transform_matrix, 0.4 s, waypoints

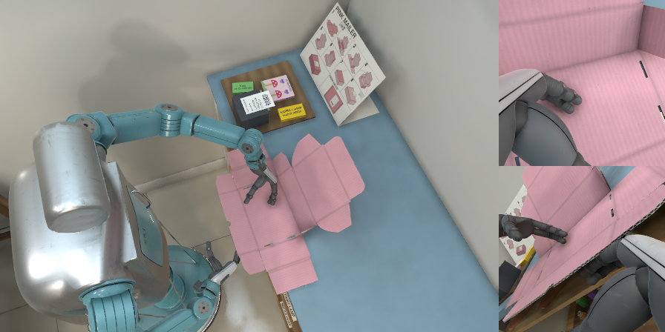R 315 -43 4, 14 99 -5, 97 -14 -17, 78, tips 15 1 125, 21 93 126, 4 93 125. L 480 38 57, -54 -59 -60, -76 3 65, 96, tips 15 12 123, 21 -105 124, 4 -104 125. Base. Camera 329 -442 1354, 11 43 -90, 94 -33 -4
right matrix: 0.180 0.974 0.136 0.315 0.025 -0.143 0.989 -0.043 0.983 -0.174 -0.050 0.004; gripper: 0.078; thumb: 0.015 0.001 0.125; index: 0.021 0.093 0.126; middle: 0.004 0.093 0.125
left matrix: 0.367 -0.756 -0.542 0.480 -0.804 0.034 -0.593 0.038 0.467 0.653 -0.596 0.057; gripper: 0.096; thumb: 0.015 0.012 0.123; index: 0.021 -0.105 0.124; middle: 0.004 -0.104 0.125
base: 0.000 0.000 0.000

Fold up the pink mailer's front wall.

right matrix: 0.178 0.975 0.136 0.349 0.024 -0.143 0.989 -0.043 0.984 -0.173 -0.049 0.066; thumb: 0.015 0.000 0.124
left matrix: 0.374 -0.737 -0.563 0.475 -0.808 0.039 -0.588 0.038 0.455 0.674 -0.581 0.049; thumb: 0.015 0.011 0.123; middle: -0.001 -0.123 0.121
